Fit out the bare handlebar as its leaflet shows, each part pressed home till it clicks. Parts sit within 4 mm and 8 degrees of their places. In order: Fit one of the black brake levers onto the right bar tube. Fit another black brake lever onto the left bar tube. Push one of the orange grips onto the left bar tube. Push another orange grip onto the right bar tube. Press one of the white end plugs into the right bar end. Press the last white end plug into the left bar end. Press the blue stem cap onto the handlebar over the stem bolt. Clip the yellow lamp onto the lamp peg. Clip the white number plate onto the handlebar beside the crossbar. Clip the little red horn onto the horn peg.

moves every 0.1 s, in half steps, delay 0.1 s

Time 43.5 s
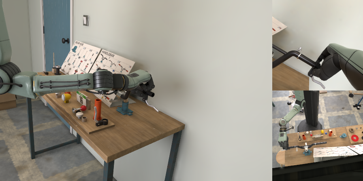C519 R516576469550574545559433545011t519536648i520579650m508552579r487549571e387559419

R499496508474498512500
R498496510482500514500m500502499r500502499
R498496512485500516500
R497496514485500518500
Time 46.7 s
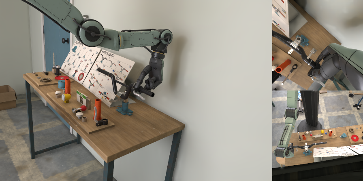C519 R509577480445565448550576543013t519533649i523576649m508554576r486551567e452517455

R494504504494500511500
R492502505495500507500t506534487
R492502505
R493502508
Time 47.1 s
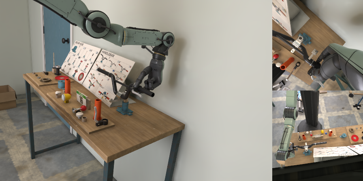C519 R508577481440557444543582537011t521535648i521577649m508554576r486551567e457508459

R492502510
R492502510
R493502508
R493502508
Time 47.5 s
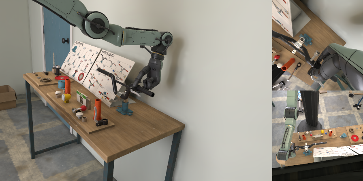C519 R506577482440557444543582538011t521535648i521577649m508554576r486551567e456509460

R493502508
R492502510
R489502513
R486502514
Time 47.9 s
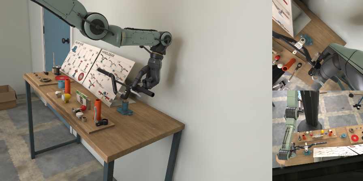C519 R506577483440558445544582537011t519535648i521577649m508554576r486551567e455510460

R485502516
R484502520
R483502521
R483502523t507531489i505472489
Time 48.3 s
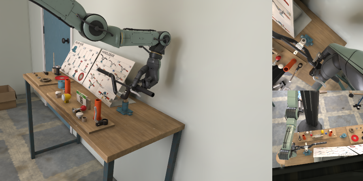C519 R505577484440557445544582537011t515536648i521577649m508554576r486551567e454512460

R488502519
R493502512
R496502509
hold
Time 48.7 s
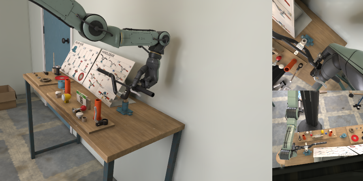C519 R504577484440557444544582537011t512536647i521577649m508554576r486551567e453512461

R496502509
hold
hold
R498502506
R501502503
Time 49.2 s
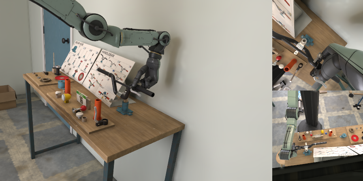C519 R504577484440557444544582537011t512536647i521577649m508554576r486551567e454511461

R504502500
R508502497
hold
R506502496
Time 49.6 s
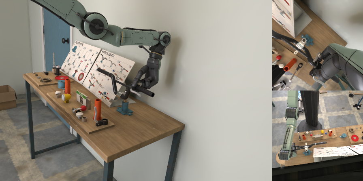C519 R504577484440557444543582537011t515536648i521577649m508554576r486551567e455510460

hold
Rt506531489
Rt504524493i503479493
R505502498t501508498i501493498
R504502500t500499500i500501500
R502502501
hold
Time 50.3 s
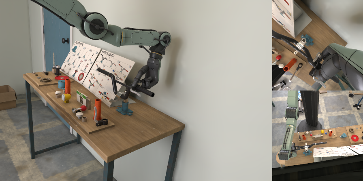C519 R505577484440557444543582537012t515535648i522578649m508554576r486551567e455510460

Rt500501500i500501500
Rt500499500i499503500
Rt502492500i499508500m500499504r500499504
Rt504489500i499509500m500498508r500499506
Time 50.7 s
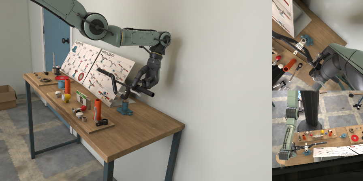C519 R505577484440557445543582537017t515532648i521581649m508554576r486551567e455511460

Rm500498509r501499506
Rt502497500i499502500m500500507r501499506
R507484503t501499500i499502500m500500505r500499506
R524452511498500499500t501496500i500505500r500499505
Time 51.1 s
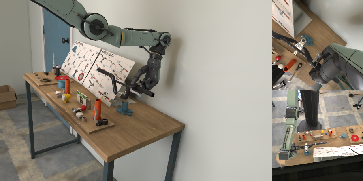C519 R505577484440557445543582538029t519522648i520589649m508552586r487549576e454511460

R535436515505504498500t501492500i500508500m499500502r500499503
R533448508522508498500t500490500i500510500
R527468497536510496500t500491500i500510500m500500501
R518484492541512494500
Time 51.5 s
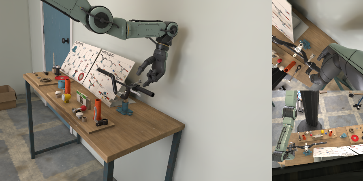C519 R512566487439564453546577544043t519514648i519599650m508552589r487548580e459504460

R511492487543512493500
R500494483541512492500
R493494480540512492500
R480494473538512491500
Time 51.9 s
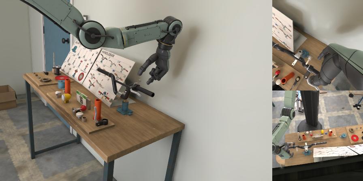C519 R514564485441579481556556561049t520510648i520603650m508552589r487548580e455517447

R470492467537510493500
R461494462536510495500
R447496454536510495500
R434500447538510495500
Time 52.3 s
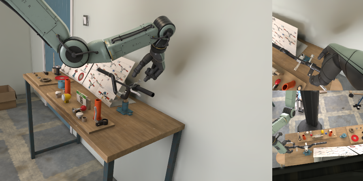C519 R509562480446584505563536569049t520510648i520603650m508552589r487548580e444533434

R426506442537510497500
R416512438536510501500
R415522438533510502500
R416528438531510503500
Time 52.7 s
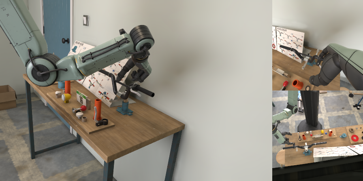C519 R491563467452580536571511570049t520510648i520603650m508552589r487548580e424548421

R427528449526508504500
R446522462519504505500
R466516476511502504500
R483510487506502502500
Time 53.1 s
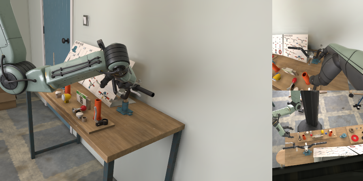C519 R477568458454572552574500567049t520510648i520603650m508552589r487548580e404556416

R491506495
R496502499
hold
hold
hold
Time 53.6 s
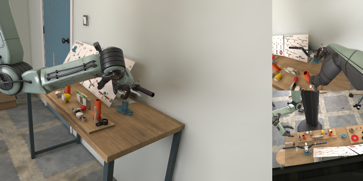C519 R475569457454571553575499566049t520510648i520603650m508552589r487548580e400557416

R500504500
R500514500e502514501
R500526500e502528501
R500536500e500538500
R500546500e500540500
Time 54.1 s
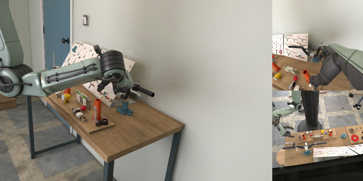C519 R475572457453571553575500566049t520510648i520603650m508552589r487548580e401560416

R500550500e498542499
R500548500e500542500
R500542500e500542500
R500540500e500542500
